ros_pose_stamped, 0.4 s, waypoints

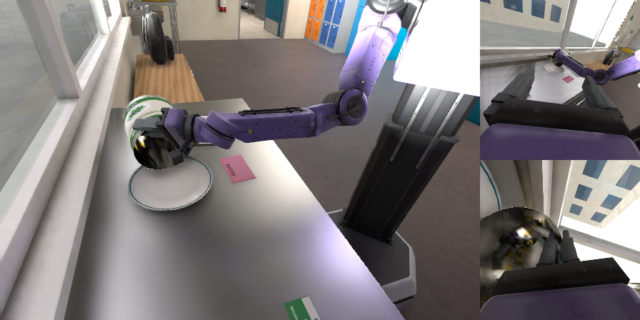R 561 -683 935, 22 -96 -16, 47 -4 88, 14. L 541 46 1115, 2 -100 -7, -100 -2 5, 94. Camera 932 -225 1257, -72 -35 -60, -47 88 5
right_pose: {position: {x: 0.5605, y: -0.6826, z: 0.9354}, orientation: {x: 0.717, y: 0.259, z: -0.077, w: 0.643}}
right_gripper: {position: 0.0137}
left_pose: {position: {x: 0.5411, y: 0.0459, z: 1.1148}, orientation: {x: 0.535, y: -0.499, z: 0.474, w: 0.490}}
left_gripper: {position: 0.0940}

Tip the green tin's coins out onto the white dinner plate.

right_pose: {position: {x: 0.5704, y: -0.6659, z: 0.9281}, orientation: {x: 0.664, y: 0.283, z: -0.127, w: 0.681}}
right_gripper: {position: 0.0000}
left_pose: {position: {x: 0.5405, y: 0.0465, z: 1.1153}, orientation: {x: 0.535, y: -0.499, z: 0.474, w: 0.490}}
